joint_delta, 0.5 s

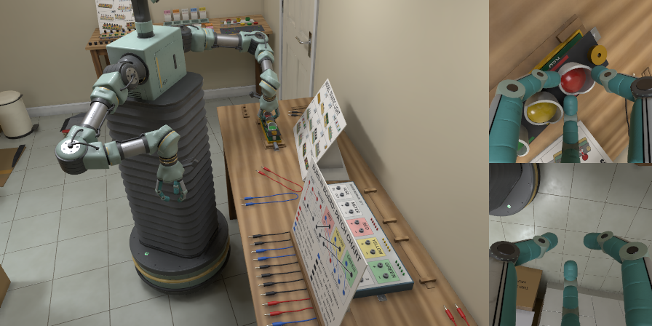R joints 15 74 -30 131 105 -111 157, 303 -384 107, -2 -2 -100, 29 -96 1, 35, tips 0 -25 147, 22 13 147, -22 13 147. L joints 76 44 -102 105 -149 123 136, 413 325 79, -19 42 -89, -36 81 46, 36, tips 0 35 147, 19 -11 147, -19 -11 147. Torso joints 433. Base. Camera 974 -1276 1016, -33 74 -58, 93 37 -4

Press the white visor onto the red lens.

R505497497500503494504499i500500500m500500500 L486501494498489479491496t500499500i498501499m502500500 B500500500
